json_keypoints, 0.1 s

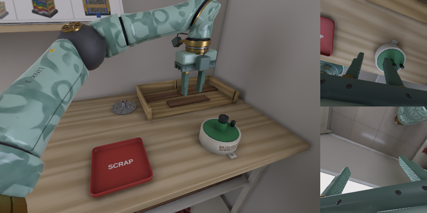R 207 -580 1108, 0 0 -100, 0 100 0, 110. L 594 235 1078, 1 0 -100, 86 -51 1, 44. Base. Head 37 33. Camera 179 53 1298, 67 50 -54, 60 -80 0
{"right": {"points": [207.3, -579.6, 1227.9, 207.2, -644.9, 1108.0, 207.2, -514.9, 1107.7]}, "left": {"points": [593.6, 235.0, 1198.5, 621.8, 218.5, 1078.7, 566.7, 251.0, 1078.3]}, "base": [0.0, 0.0, 0.000], "head": [0.639, 0.572]}

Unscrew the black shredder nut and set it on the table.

{"left": {"points": [604.3, 213.0, 1193.8, 622.9, 186.3, 1074.0, 586.5, 238.9, 1073.7]}}
